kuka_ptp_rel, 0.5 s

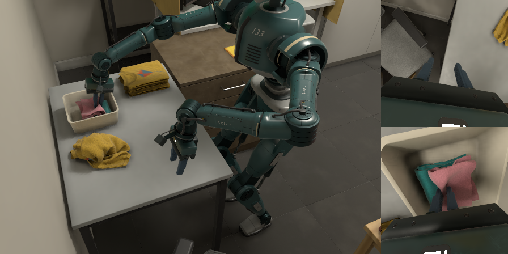R joints 76 21 -86 38 78 -66 -72, 676 -256 56, 25 -1 -97, 97 1 25, 12. L joints 93 56 -98 100 83 -76 44, 512 282 161, 21 -1 -98, -2 -100 1, 51. Torso joints 391. Base. Camera 745 963 988, -28 -68 -68, -92 38 0

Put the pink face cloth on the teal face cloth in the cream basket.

R: PTP_REL {A1 1.65, A2 0.69, A3 -3.42, A4 1.43, A5 3.34, A6 -1.91, A7 1.42}
R: GRIP(26.7)
